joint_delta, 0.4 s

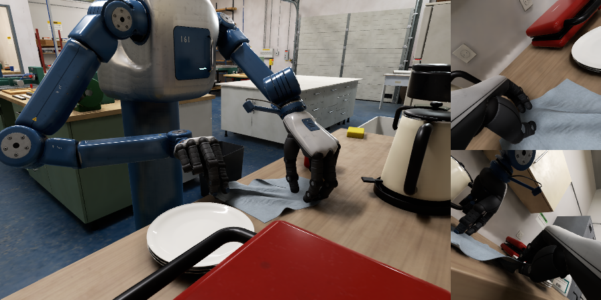R joints -3 44 -47 129 -67 -83 88, 576 -304 38, 74 -37 -56, 51 -24 83, 0, tips 21 58 177, 36 72 179, 8 70 176, -14 61 79, -31 60 72. L joints 47 8 -60 95 18 -85 48, 721 -144 21, 0 0 -100, -96 28 0, 32, tips 22 -40 176, 34 -91 177, 9 -94 177, -14 -57 94, -30 -55 84. Torso joints 451. Camera 989 -747 344, -62 71 -32, 75 66 0

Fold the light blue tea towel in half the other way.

R509492507487507506503500t504535485i492483493m499489494r500500500l501500500 L505498503478498516492504t497499500i501492502m500500500r500500500l500500500
